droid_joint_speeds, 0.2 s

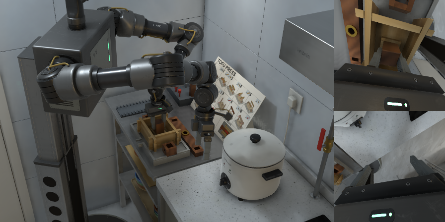R joints 107 5 -122 90 -74 15 150, 541 -143 294, 1 -24 -97, 36 -91 22, 110. L joints 75 29 -123 131 -66 -36 134, 295 220 104, 1 0 -100, -81 -59 -1, 39. Torso joints 921. Base. Camera 672 -1393 1316, -17 81 -56, 98 21 0

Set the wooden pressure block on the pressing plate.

[0.00, 0.00, 0.00, 0.00, 0.00, 0.00, 0.00, 0.00, -0.03, 0.03, 0.00, -0.04, 0.03, -0.02, -0.08, 0.75, 0.000, 0.000, 0.000, 0.00]
